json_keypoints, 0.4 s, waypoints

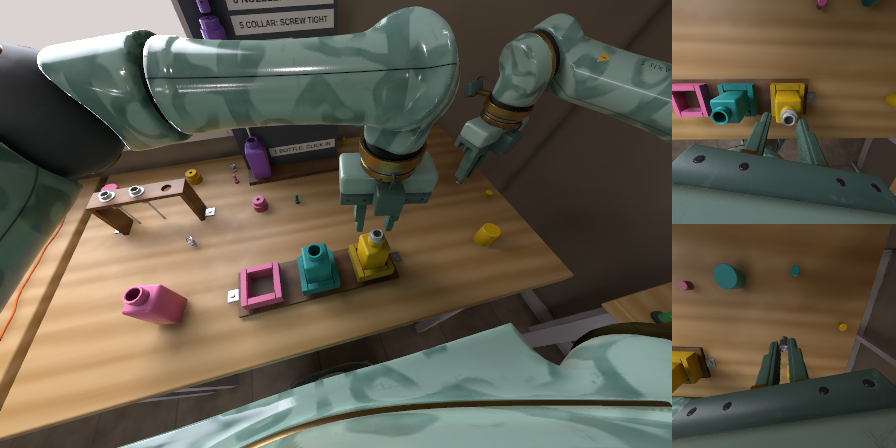R 444 -383 111, 0 0 -100, 25 -97 0, 12. L 343 -131 151, 0 -1 -100, -24 -97 1, 35. Base. Camera 158 -19 445, 55 -14 -82, -25 -97 0
{"right": {"points": [443.6, -383.4, 231.4, 440.1, -367.6, 111.5, 447.9, -398.3, 111.4]}, "left": {"points": [343.0, -129.4, 270.9, 336.7, -157.6, 151.2, 349.9, -103.7, 150.7]}, "base": [0.0, 0.0, 0.000]}

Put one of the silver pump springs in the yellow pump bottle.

{"right": {"points": [382.9, -263.5, 289.2, 378.7, -248.9, 169.3, 385.9, -277.2, 169.2]}, "left": {"points": [399.4, -24.2, 276.4, 393.1, -52.4, 156.7, 406.3, 1.5, 156.1]}, "base": [0.0, -0.2, 0.000]}
